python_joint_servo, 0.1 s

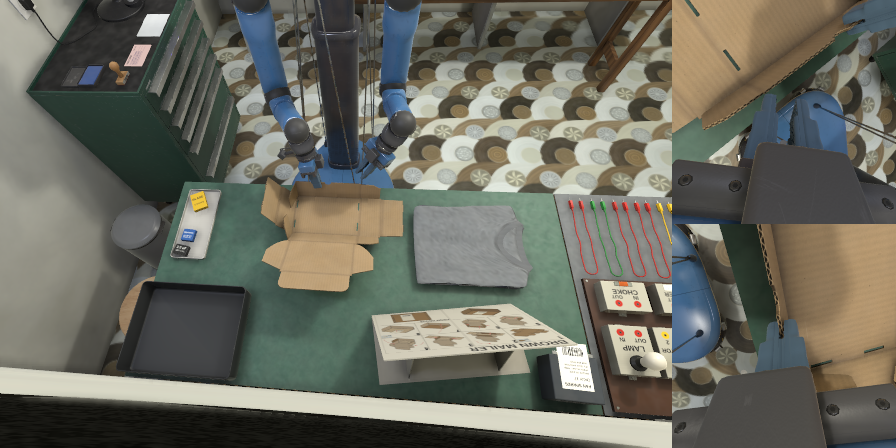R joints -25 -2 121 5 -103 -64, 418 -34 64, 22 20 -96, 98 -1 22, 3. L joints 4 -9 131 34 -106 -33, 395 120 104, 22 -52 -83, -71 -67 23, 16. Torso joints 653. Base. Camera 1070 141 1088, -44 -9 -90, -8 100 -6
right.servo_j([-0.438, -0.029, 2.110, 0.094, -1.794, -1.111])
right.gripper.move(0.003)
left.servo_j([0.074, -0.163, 2.287, 0.585, -1.856, -0.578])
left.gripper.move(0.016)
torso.move(0.653)
base.move(0.000, 0.000, 0.000)

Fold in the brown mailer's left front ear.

right.servo_j([-0.432, -0.028, 2.087, 0.103, -1.782, -1.106])
right.gripper.move(0.000)
left.servo_j([0.156, -0.184, 2.291, 0.639, -1.845, -0.406])
